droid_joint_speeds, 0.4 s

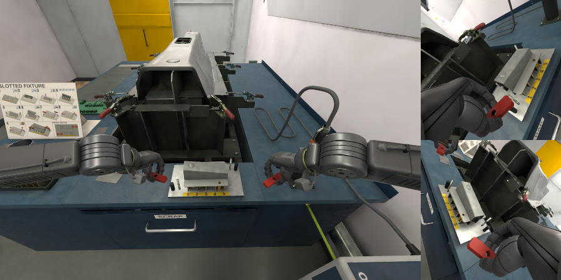R joints 120 70 -121 136 69 -52 44, 424 -188 938, 0 0 -100, 87 50 0, 15, tips 12 25 104, 19 52 105, 6 53 105, -8 36 47, -18 36 43. L joints 107 64 -111 134 61 -57 56, 445 171 923, 0 0 -100, -92 38 0, 15, tips 13 -25 104, 20 -53 105, 6 -52 105, -9 -36 47, -18 -35 42. Torso joints 649. Base. Head 0 40. Camera 138 0 1329, 76 0 -65, 0 -100 0

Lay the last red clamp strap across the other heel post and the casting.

[0.00, 0.00, 0.00, 0.01, 0.00, 0.00, 0.00, 1.00, 0.000, 0.000, 0.000, 0.000, 0.004, 0.002, 0.000, 0.000, 0.000, 0.000, 0.000, 0.000, 0.000, 0.000, 0.000, -0.31, -0.56, 0.05, -0.31, -0.44, -0.37, 0.93, 1.00, 0.000, 0.000, 0.000, 0.000, 0.000, 0.000, 0.000, 0.000, 0.000, 0.000, 0.000, 0.000, 0.000, 0.000, 0.000, 0.000, 0.000, 0.000, 0.000, 0.00, 0.00]
